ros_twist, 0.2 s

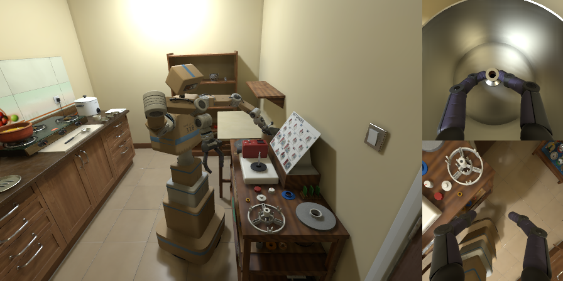R 400 -338 283, 31 -15 -94, -43 -90 0, 59, tips 0 -38 146, 0 38 147. L 552 604 61, 50 40 -77, 61 -79 -1, 16, tips 0 16 145, 0 -16 146. Base. Camera 732 -1087 822, -38 82 -43, 91 41 -4

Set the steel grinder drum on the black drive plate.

right_twist: {linear: {x: -0.002, y: -0.001, z: 0.001}, angular: {x: 0.00, y: 0.00, z: 0.00}}
right_gripper: {position: 0.060}
right_thumb: {thumb_x: 0.000, thumb_y: 0.000, thumb_z: 0.000}
right_index: {index_x: 0.000, index_y: 0.000, index_z: 0.000}
left_twist: {linear: {x: -0.063, y: -0.110, z: 0.164}, angular: {x: -0.01, y: 0.01, z: -0.06}}
left_gripper: {position: 0.001}
left_thumb: {thumb_x: 0.000, thumb_y: 0.000, thumb_z: 0.000}
left_index: {index_x: 0.000, index_y: 0.000, index_z: 0.000}
cmd_vel: {linear: {x: 0.000, y: 0.000}, angular: {z: 0.00}}
